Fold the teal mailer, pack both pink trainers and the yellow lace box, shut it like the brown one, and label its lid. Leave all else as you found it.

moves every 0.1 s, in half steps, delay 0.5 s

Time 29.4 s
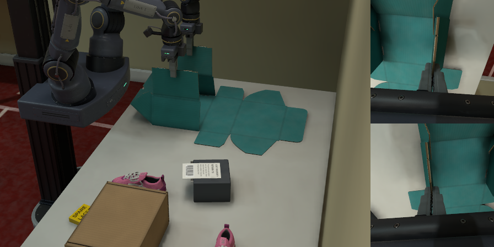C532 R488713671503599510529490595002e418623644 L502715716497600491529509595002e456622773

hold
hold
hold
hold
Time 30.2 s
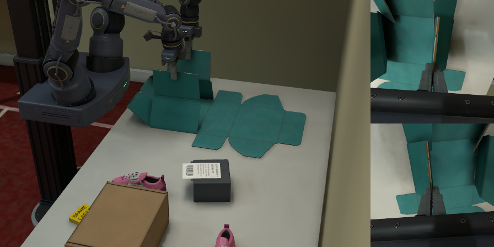C532 R488716673504599513529486595002e419624643 L501717713496599486528514595002e457622774

hold
R495490485496500501540 L503484510508500498540
R490480467490500503540 L506470521517500495540
R488478458488502503540 L510474533515500495540
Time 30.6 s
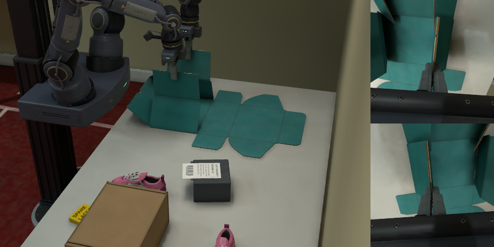C532 R488716673504599513529486595002e419624643 L501717713496599486528514595002e457622774

R488484460492500502540 L511486538506500498540
R488490460494500502540 L513494544502500499540
R488496458498500501540 L511498543500500500532
R485498456500500500527 L510500541
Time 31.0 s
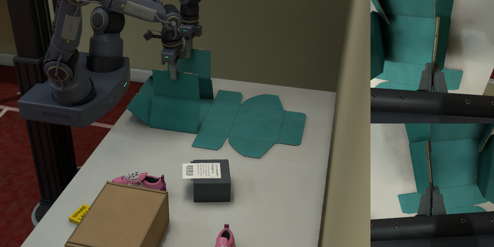C532 R488714670502600509529491595002e418623644 L502714715498600493529507596002e456622773

R485502456502500499500 L511500543496500501500
R486502460504500499500 L511490545494500502500
R488496460506498498500 L514474546494504502500
R490464451505488496500 L525456541494528500500
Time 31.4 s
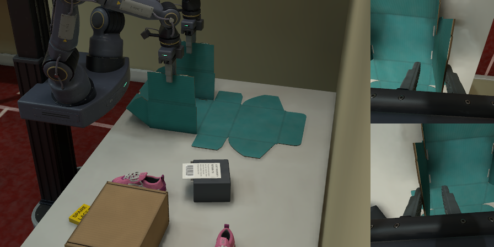C532 R485712661501600504529496596042e414622643 L504712724498600496529504596042e454621776

R496438445505472496500 L534450530494554495500
R513452459503442495500 L539468511496574493500
R534480475500414492500 L543490496498590492500
R545500484497400490500 L546506486500598492500
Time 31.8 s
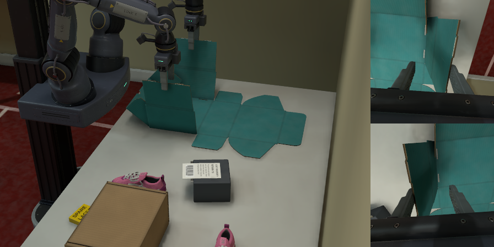C532 R483712651502600507528493596060e410622640 L507710733497600492530508595060e451621782

R546506486495400491500 L545508484499598490500
R547508488495398491500 L545510483499598490500
R551512489495398491500 L547514482497598490500
R555518488495396491500 L552518478497598490500
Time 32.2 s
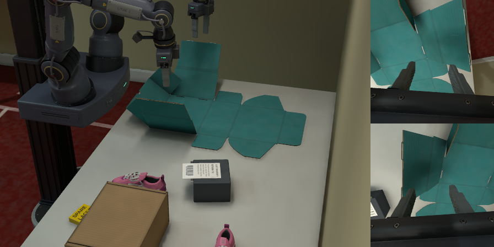C532 R486703642503599510488490599060e409623637 L516703736497599491574509567060e455623783

R557522489497398490500 L552522478499596490500
R557528489497398490500e559550472 L552528478500598492500
R555534490495398491500 L548536479498598492500
R552544491496400493500 L542546481498598492500
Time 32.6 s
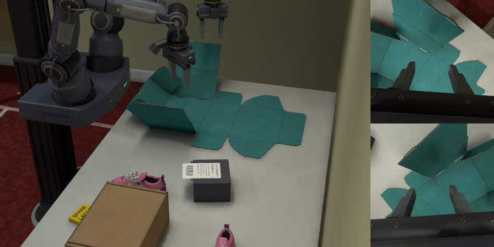C532 R496705639502600509423496563060e419629633 L526706732497600492600503501060e465628781

R544554495496398493500 L537556483497598490500
R536568496498398492500 L531568485498598492500
R530580495498398492500 L526578488500598492500
R524594495498404492500 L520590490500592492500e544562502
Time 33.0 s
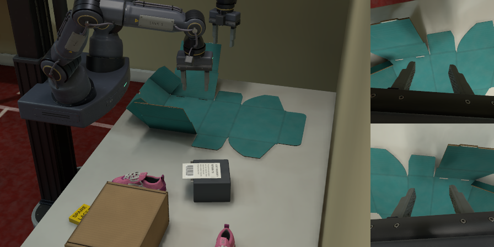C532 R509711637502600508400502493060e431638628 L538712728497600493576498435060e477637777

R520600496498416492500 L517598493498580494500
R513608500498444494500 L509606495499550496500
R504608501499474498500 L504604499499524496500
R498566501499492498500 L498564501
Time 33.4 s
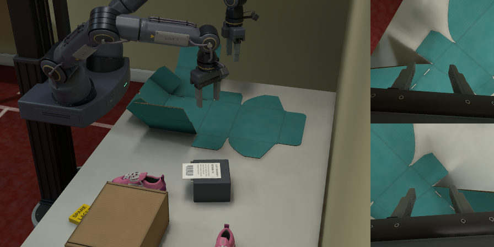C532 R518726636501600506433505426060e441650624 L545727724497600494512495401060e487648776

R498518501
L496498501
hold
R498504501 L500504500
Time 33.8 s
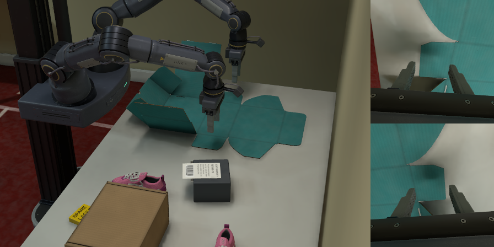C532 R521749635501600506470506405060e447663621 L548749723498600494471494404060e495661775

R499528498 L502526499
R499550496 L502548501
R499550496 L501548502
R498536499 L499536502
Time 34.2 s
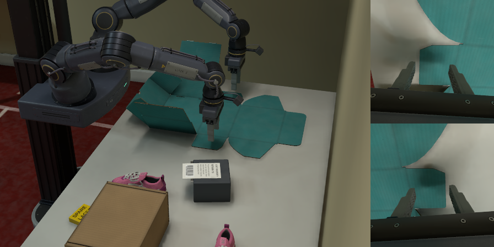C532 R521752635502600506471506404060e448664620 L548752723499600494471494404060e495662776

R499518502500500500500 L498518501
R499508504 L498508499
R501502510 L495502491
R503502516 L494502485501500502500
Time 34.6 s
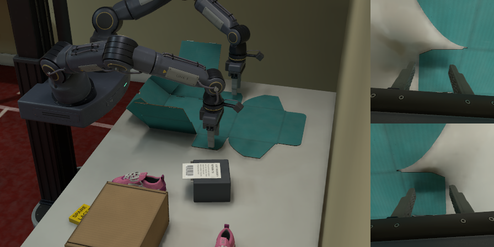C532 R521760634502600506471506405060e450669620 L548760723498600494471494404060e497667775

R503502516 L494500485
R501500510 L495500491498500501500
R500496508 L496494493
R500488508 L496488493
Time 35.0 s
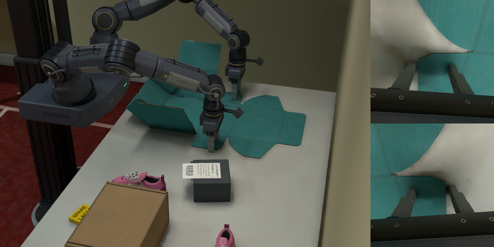C532 R521763635502600505471505405060e451670620 L548763723499600495471494404060e498668774

R500478508506498498500 L495480491494500502500
R499470511508498498500 L493472490492500502500
R500464515510500497500 L492462486490502503500
R503458518510500497500 L493458483490502503500
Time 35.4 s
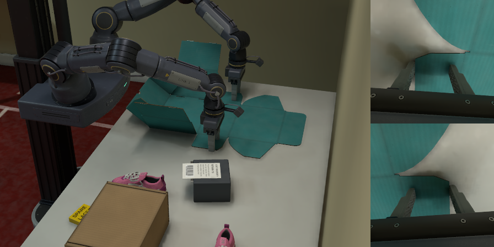C532 R522763636501600505471505405061e451670621 L548763722498600495472495404061e498668773

R505458524510500497500 L491458478490500503500
R506460527510500497500 L490460474490500503500
R508462533510500497500 L488462468490500503500
R507468531512500497500e497502497 L489468470488502503500
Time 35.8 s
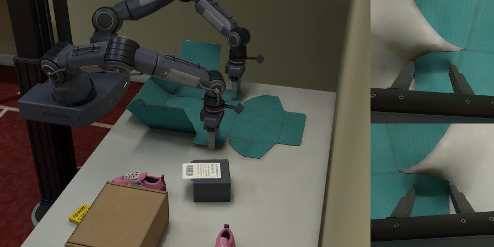C532 R522758637502600508471508405061e449667620 L548758721497600492472492404061e497666774

R500480508523498493500 L495480491476502505500
R491496478535500490500 L504496520465500510500
R486512458540500486500 L510514541458500512500
R485528456544500485500 L509530545456500513500e506574590
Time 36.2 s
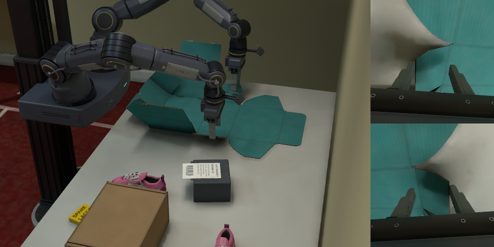C532 R523749640504599513471513405061e448664621 L547749717496599487472487405061e496663775

R489544470542500488500e462618434 L506542534460500512500e508614589
R493548483535500490500e465654444 L504546520465500510500e504642576
R496534493521500494500e479612471 L502534508479500506500e498604542
R499512504e496546495 L499512496
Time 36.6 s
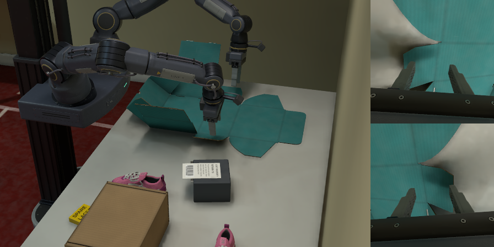C532 R522748637510594534473535410060e441670611 L547748720489593466473464411060e496668787

R504496520502500499500 L492496479496500499500
R507492529504500499500 L490492472496500501500
R507476529506500498500 L490476472494500502500
R505464525506500498500 L490464474492500502500
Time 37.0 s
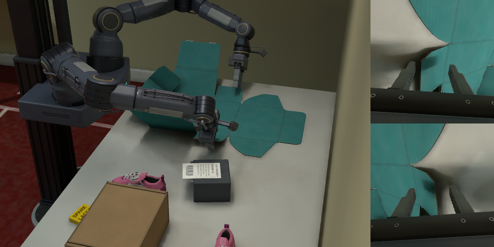C532 R521757633516581556476558422060e434695600 L549757725483581444477442422060e496691802

R506466527 L488466474496500501500
R508474535498500501500 L486474467502500499500
R509476537492500502500 L487474462508500498500
R509470539490500503500 L487470462512500497500
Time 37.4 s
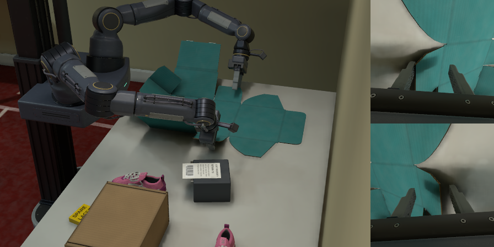C532 R522755638517579559477561424060e435696601 L547755720482579442477439424060e497692801

R511472543492500502500 L486472460510500497500
R512478549494500502500 L484478455
R513488552 L483488449
R513496552504500499500 L483498449498500501500
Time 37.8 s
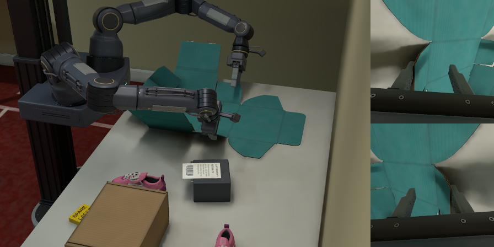C532 R524749644517580557477560423060e437691602 L545749713482580443477440423060e498687798

R512510549507500496500 L484510453494500502500
R511520543509500495500 L486520458490500503500
R508528535512500497500 L488528466488500501500
R505534525512500497500 L491534476486500502500
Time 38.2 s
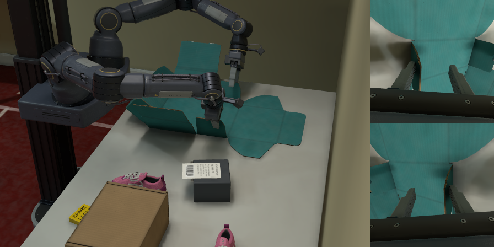C532 R527745654515583554476556421060e442686607 L542745703483583446476444421060e499682791

R503534516512502497500 L494534485488500503500
R500530508510502497500 L496530493490500503500
R499516502506500498500
R500500500500500500500e502514501 L499500502
